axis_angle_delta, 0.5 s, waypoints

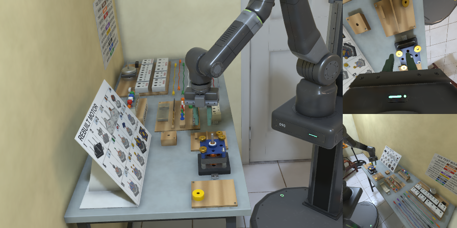R 498 -187 155, 0 0 -100, -53 85 0, 32. Base. Camera 1355 616 826, -58 -66 -47, -71 70 -9

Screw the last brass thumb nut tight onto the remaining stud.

position: -4.0 -1.4 -2.8; rotation: 0.00 0.00 1.00 40.4
base: 0.0 0.0 0.0
